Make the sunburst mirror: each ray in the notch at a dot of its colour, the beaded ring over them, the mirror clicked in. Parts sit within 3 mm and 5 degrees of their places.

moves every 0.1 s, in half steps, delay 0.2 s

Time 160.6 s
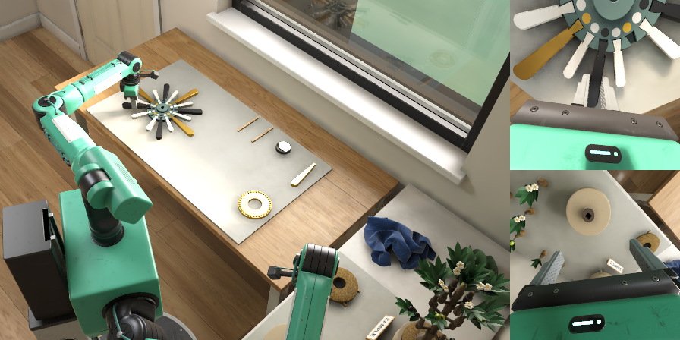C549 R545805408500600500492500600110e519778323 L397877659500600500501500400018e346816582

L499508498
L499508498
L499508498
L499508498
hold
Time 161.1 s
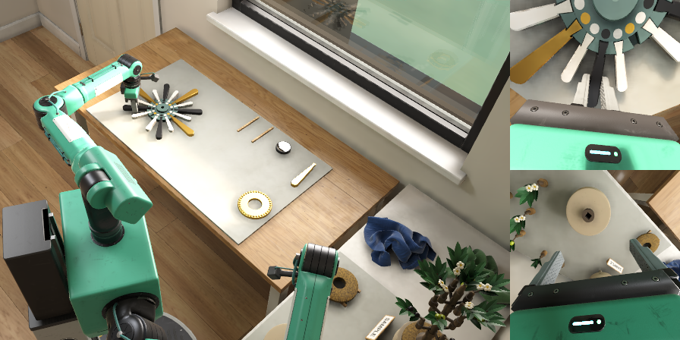C549 R545805408500600500492500600110e519778323 L397880659500600500501500400018e346816582

hold
hold
L498500496500502500513
hold
hold
hold
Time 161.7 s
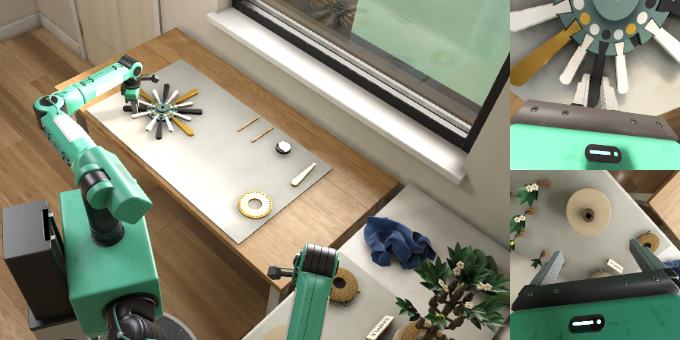C549 R545805408500600500492500600110e519778323 L397881659500600500500500400022e347816582

L497496499
L497492499
L499486498
L499476498
L505464496
L518452490500506500500
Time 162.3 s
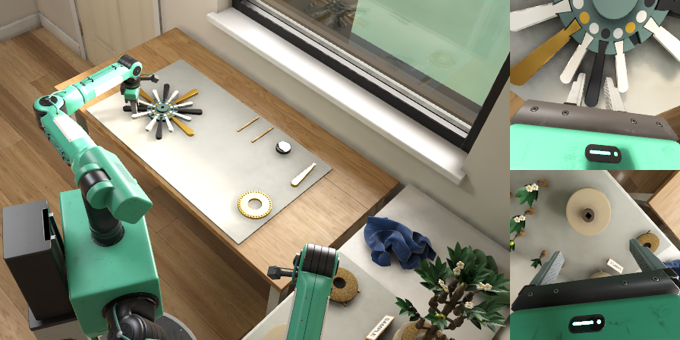C549 R545805408500600500492500600110e519778323 L397880659500600500500500400031e346816582

L539448479500516500500e507500506
L568462466500528500500
L594478455500536500500
L612490447500544500500
L623496442500548500500
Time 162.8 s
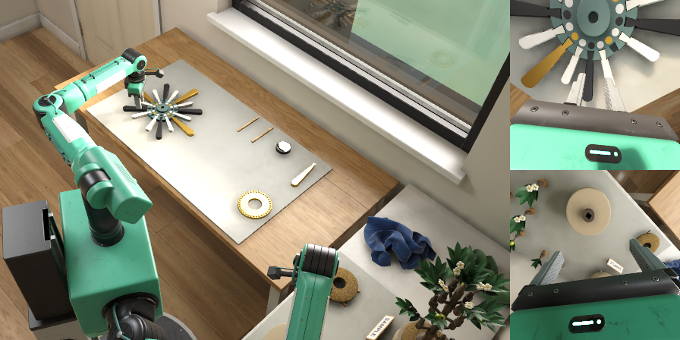C549 R544805408500600500492500600110e519778323 L407870654500600500486500401031e349815584

L625498441500550500500e550488535
L626498439500550500500e561490539
L626496439500550500500
L626496439500550500500
L627496440499548498500
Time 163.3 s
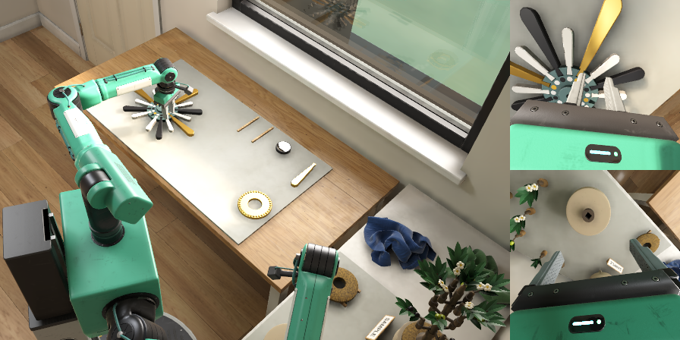C549 R545805408500600500492500600110e519778323 L439870639500600500445500416031e362811593

L627496440499548498500
L624498439500550500500
L624496439500550500500
L623496442499548498500
L627496440501550497500e616472517
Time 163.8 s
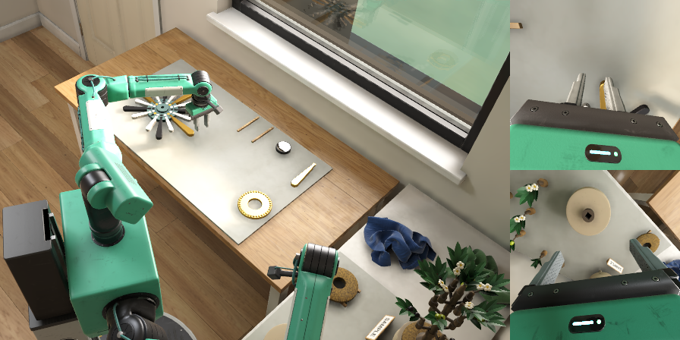C549 R545805408500600500492500600110e519778323 L472870624499600500414499448031e386805601

L625498441502550499500
L627494440502550499500
L624498439500548500500
L622496440499548498500
L623498442499550498500e626488480
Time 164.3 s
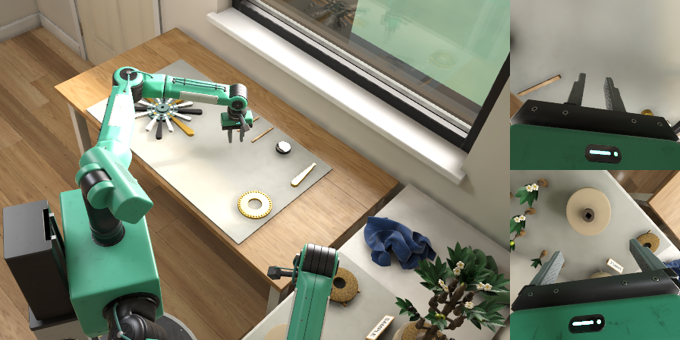C549 R545805408500600500492500600110e519778323 L502870610499600500401500487031e410800604

L625498441500550500500
L625496441502548499500
L626498439502550499500
L619498444501548497500
L608502448499544498500e613506440
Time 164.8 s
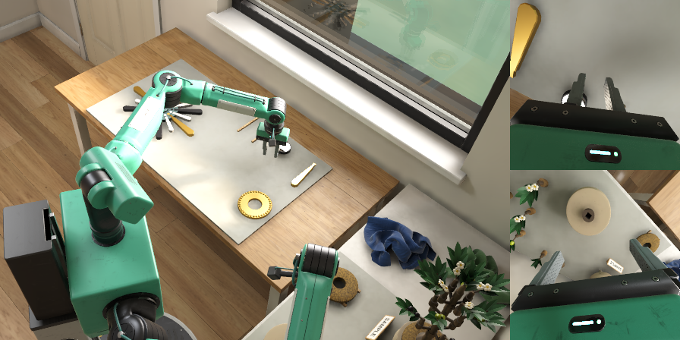C549 R545805408500600500492500600110e519778323 L538870593500600500406500535031e450799594

L588514457500536500500
L563524470502526499500
L532526484502514499500
L513518494
hold
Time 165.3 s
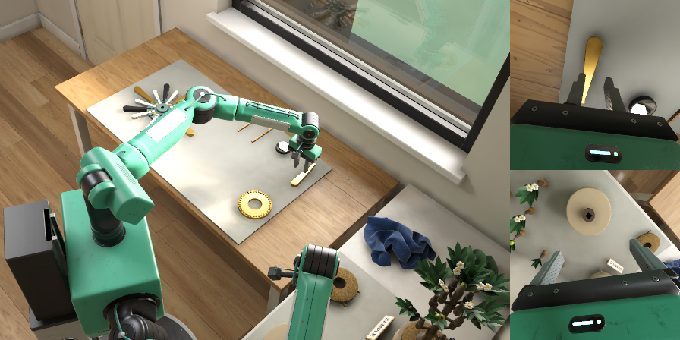C549 R545805408500600500492500600110e519778323 L561874581499600500423500563031e470802582

L500500500499500498500
hold
hold
hold
hold
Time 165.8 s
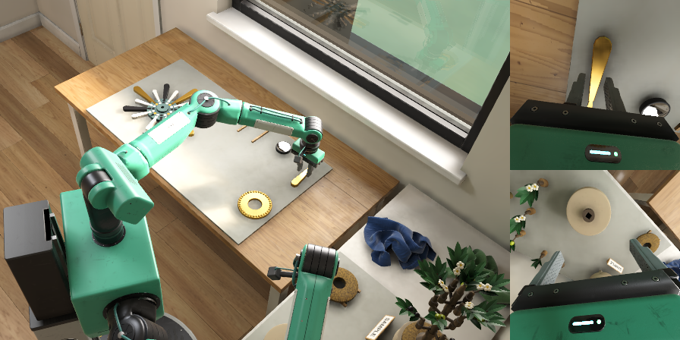C549 R545805408500600500492500600110e519778323 L563876581500600500423500564031e471803581

L496498502
hold
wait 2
L496506500
L496514500
L496522500
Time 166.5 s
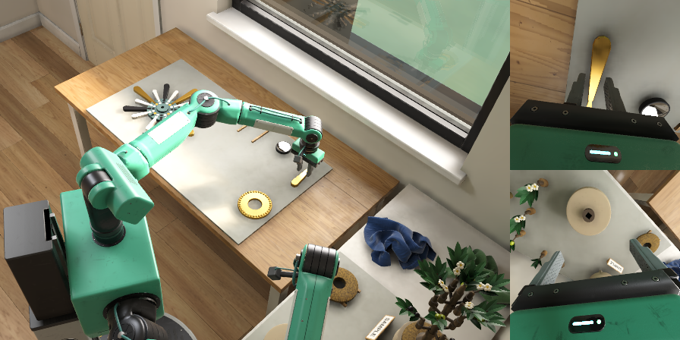C549 R545805408500600500492500600110e519778323 L562876581500600500423500564031e470803582

L497524499
L497520499
L497512499
L497504499
hold
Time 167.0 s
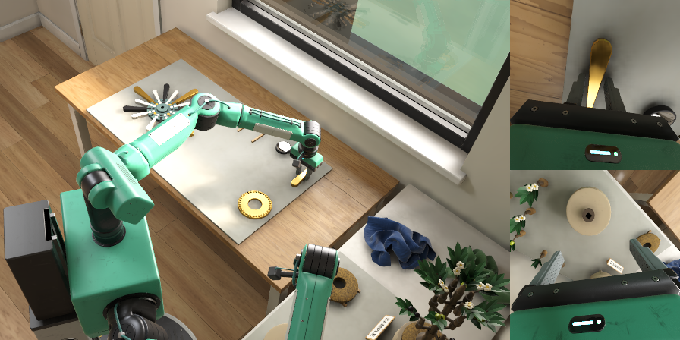C549 R545805408500600500492500600110e519778323 L562881581500600500423500564031e471806582

hold
L497498499500500500483
hold
hold
L498498501
hold
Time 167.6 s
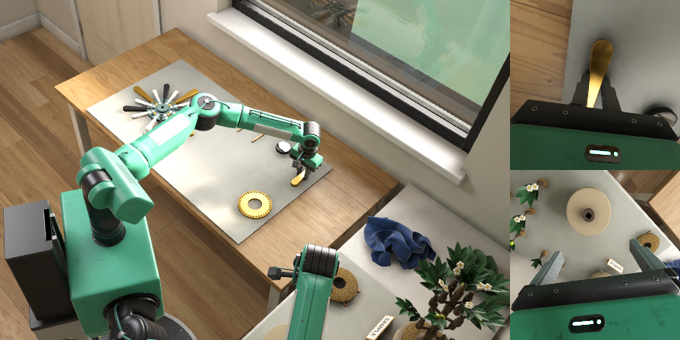C549 R545805408500600500492500600110e519778323 L562882581500600500423500564021e471806582

hold
L497496499500500500490
L497492499
L497484499
L497472499
L490460502
L475448509e478470514
